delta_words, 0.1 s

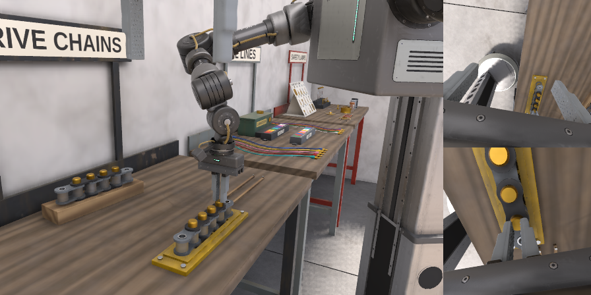R 6 353 845, -1 100 0, -89 -1 46, 12. L -49 -8 377, 0 100 0, -83 0 56, 110. Base. Camera 440, 1 25 97, 100 -3 0

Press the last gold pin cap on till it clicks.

R right 3 up 17 away 10 tipaway 0 L left 2 tipaway 0 B500500500
